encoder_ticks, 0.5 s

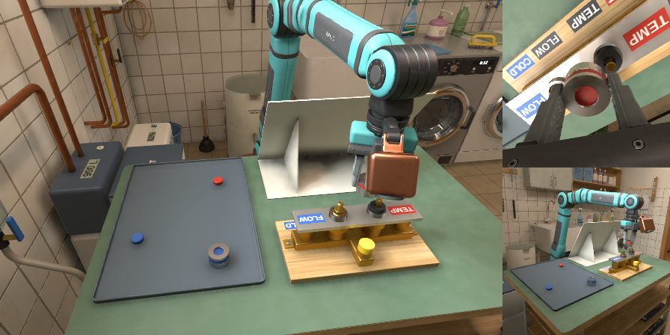R joints -6 8 87 -1 86 29, 733 74 1001, 0 -1 -100, 38 93 -1, 43. Base. Camera 1201 -222 1392, -81 10 -58, 12 99 0
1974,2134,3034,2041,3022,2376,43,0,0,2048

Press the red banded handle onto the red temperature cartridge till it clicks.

1949,2147,3026,2045,3015,2400,24,0,0,2048
